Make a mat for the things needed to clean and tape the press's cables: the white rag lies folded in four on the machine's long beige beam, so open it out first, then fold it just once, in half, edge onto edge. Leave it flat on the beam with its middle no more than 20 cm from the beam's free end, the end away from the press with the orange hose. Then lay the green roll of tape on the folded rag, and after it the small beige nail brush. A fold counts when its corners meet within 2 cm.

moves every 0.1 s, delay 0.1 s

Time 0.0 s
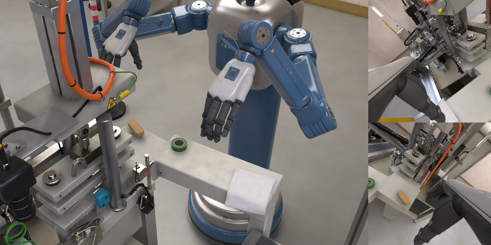C538 R442719610500600499440500420136t521485675i530648677m506649678r482650673l460647646e408726707 L529698511500600500560500580136t521515675i530352677m506351678r482350673l460353646e617723544

R501499501 L501499502
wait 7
Re500500501 Le499500500
Re500500502 L500499501e500499500
Re500499502 L501499501e500499501
R501500502 Le499501501
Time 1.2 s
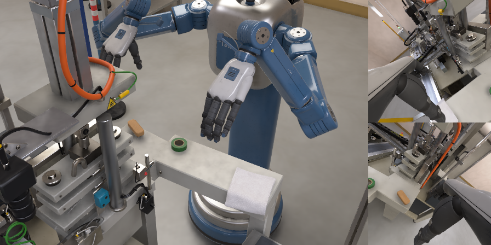C538 R442719610500600499440500420136t521485675i530648677m506649678r482650673l460647646e408726707 L529698511500600500560500580136t521515675i530352677m506351678r482350673l460353646e618722544

hold
Re500498502 Le502498501
Re500497503 Le503496501
Re500496504 Le503496501
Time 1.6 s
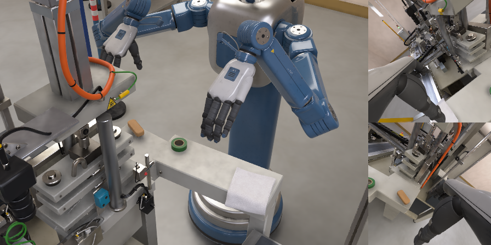C538 R441719610500600499440500420136t521485675i530648677m506649678r482650673l460647646e408725709 L529698511500600500560500580136t521515675i530352677m506351678r482350673l460353646e618722544

Re501497504 L501500502e503498501
Re501496504 Le503497502
Re501494505 Le503496502
Re500495506 Le504496502
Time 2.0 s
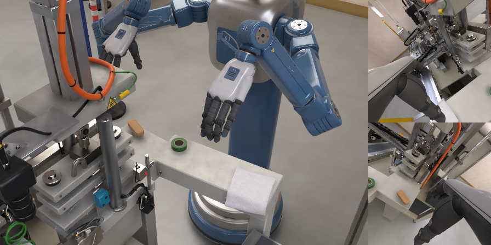C538 R441719610500600499440500420136t521485675i530648677m506649678r482650673l460647646e408722711 L529698511500600500560500580136t521515675i530352677m506351678r482350673l460353646e621720544

Re501494506 Le504496502
Re501494506 Le504495502
Re501493506 Le504494502
Re501493507 Le504495503
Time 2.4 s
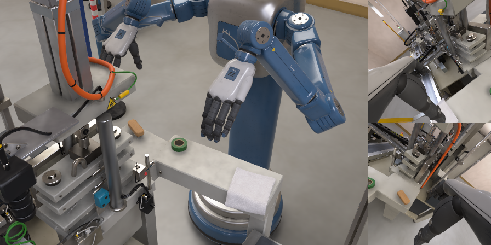C538 R442719610500600499440499420136t521485675i530648677m506649678r482650673l460647646e408719714 L529698511500600500560500580136t521515675i530352677m506351678r482350673l460353646e623718545

Re501492507 L501499501e505494503
R501499501e501491507 Le505493503
Re502492507 L501500502e505493503
Re502491507 Le505492504
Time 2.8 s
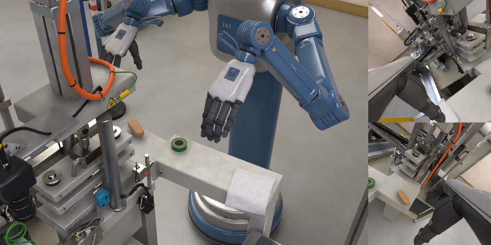C538 R441719610500600500440500420136t521485675i530648677m506649678r482650673l460647646e408715717 L529698511500600500560500580136t521515675i530352677m506351678r482350673l460353646e626715546

Re502490508 Le505492504
Re502490508 Le505492504
Re502490507 Le505491504
Re502490507 Le505492504
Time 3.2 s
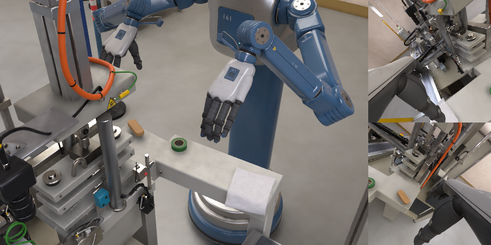C538 R441719610500600500440500420136t521485675i530648677m506649678r482650673l460647646e409710721 L529698511500600500560500580136t521515675i530352677m506351678r482350673l460353646e630711548

Re503490507 Le504492504
Re503490507 Le504491505
Re503489507 Le505490505
Re503489507 Le505490505
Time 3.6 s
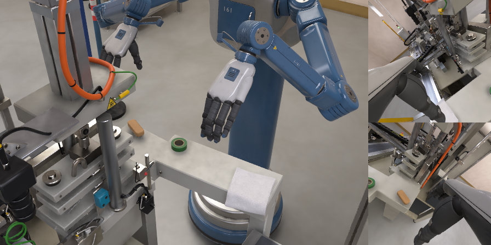C538 R442719610500600500440500420136t521485675i530648677m506649678r482650673l460647646e410706724 L529698511500600500560500580136t521515675i530352677m506351678r482350673l460353646e633708550

Re503488507 Le505490505
R501499502e503488507 Le505489505
Re503488506 Le504489505
Re503489506 Le504490505
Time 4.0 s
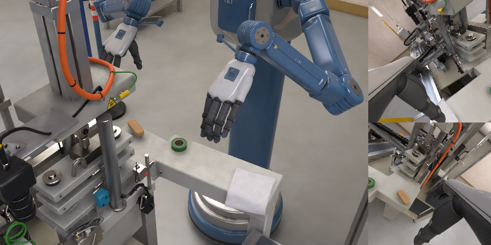C538 R441719610500600500440500420136t521485675i530648677m506649678r482650673l460647646e411700728 L529698511500600500560500580136t521515675i530352677m506351678r482350673l460353646e637703552

Re503489505 Le504490505
Re503489505 Le503489505
Re503488505 Le503489505
Re504488505 Le503489505
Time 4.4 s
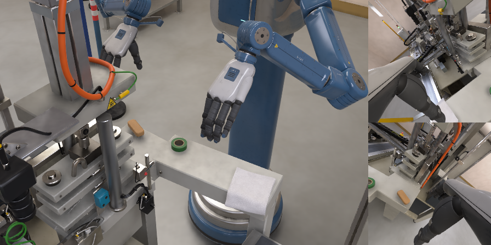C538 R441719610500600500440500420136t521485675i530648677m506649678r482650673l460647646e412695731 L529698511500600500560500580136t521515675i530352677m506351678r482350673l460353646e640698554

Re504488504 Le503489506
Re504487504 Le503488506
Re504486504 Le503488506
Re504486504 Le503487505
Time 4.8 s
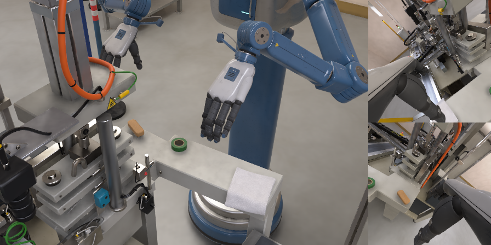C538 R441719610500600500440500420136t521485675i530648677m506649678r482650673l460647646e413689734 L529698511500600500560500580136t521515675i530352677m506351678r482350673l460353646e642693557

Re504487504 Le502488505
Re504487503 Le502488505
Re504488503 Le502488505
Re504488503 Le501488505
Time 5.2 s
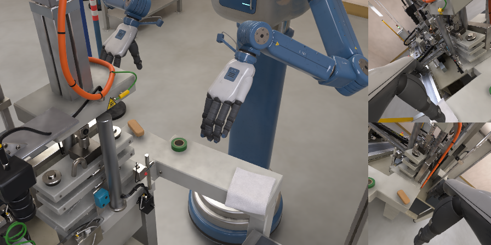C538 R441719610500600500440500420136t521485675i530648677m506649678r482650673l460647646e415683736 L529698511500600500560500580136t521515675i530352677m506351678r482350673l460353646e645688559

R501498502e504488502 Le501488505
Re504489502 Le500489504
Re503491501 Le499491504
Re503492500 Le499492503
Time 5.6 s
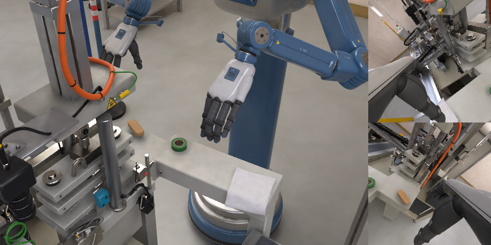C538 R441719610500600500440500420136t521485675i530648677m506649678r482650673l460647646e416677738 L529698511500600500560500580136t521515675i530352677m506351678r482350673l460353646e647683562

Re503492500 Le498492503
Re503493499 L501498501e498493503
Re502494499 Le498494502
Re502495499 Le498494501
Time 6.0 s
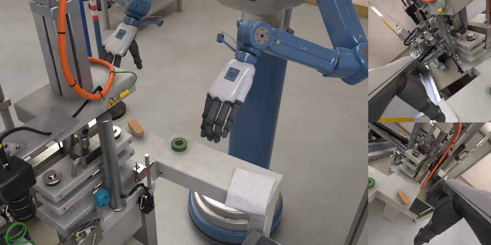C538 R441719610500600500440500420136t521485675i530648677m506649678r482650673l460647646e417674739 L529698511500600500560500580136t521515675i530352677m506351678r482350673l460353646e648679563

Re502495499 Le497495501
Re502496498 Le497496501
R501498501
R501498501e501497498 Le496497501
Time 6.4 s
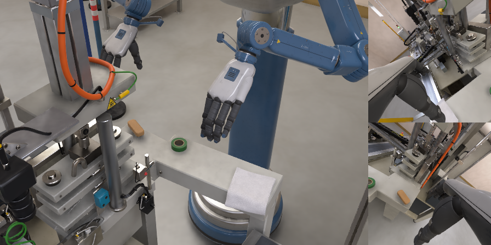C538 R441719610500600500440500420136t521485675i530648677m506649678r482650673l460647646e418672740 L529698511500600500560500580136t521515675i530352677m506351678r482350673l460353646e649677564

hold
hold
hold
hold
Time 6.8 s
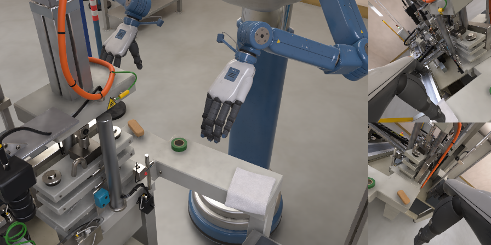C538 R441719610500600500440500420136t521485675i530648677m506649678r482650673l460647646e418670740 L529698511500600500560500580136t521515675i530352677m506351678r482350673l460353646e649676565

hold
L508505501499493500500t500497501i500503501m500503500r500503500l500502501
L515512501499485500500t500496501i500505501m500505500r500505500l500503502
L518517501499481500500t500496501m500505500r500505500l500504502
L518517501500481500500t500495501i500505500m500506500r500506500l500505503
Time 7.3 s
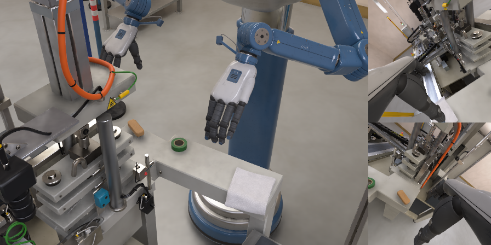C538 R441719610500600500440500420136t521485675i530648677m506649678r482650673l460647646e418671740 L532700511500600499552501586136t521513676i530355678m506354678r482353673l460355647e651678566

L518517501500481499500t500494500i500505500m500507500r500507500l500504502
L518517500499481499500t500493500i500506500m500506500r500506500l500504502
L517517500499481499500t500492500i500507500m500507500r500507500l500506503
L517517501500481499500t500492500i500508500m500506500r500506500l501507503
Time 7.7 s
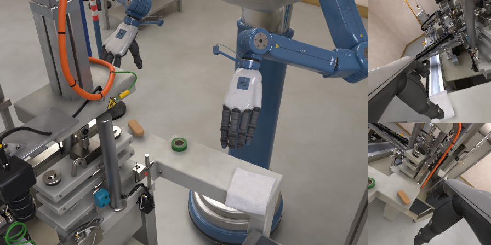C538 R442719610500600500440499420136t521485675i530648677m506649678r482650673l460647646e418671740 L539708511499600499526501597122t522505677i530362678m506362678r482361673l460361650e652683570

L518517501500481498500t500490500i500510500m500508500r500508500l500508503
L518517500499481498500t500489500i500510500m500509500r500509500l500508503e492508505
L518517500499481499500t500489500i500510500m500510500r500510500l500509502
L518517501499481499500t500491500i500504500m500511500r500511500l500508501
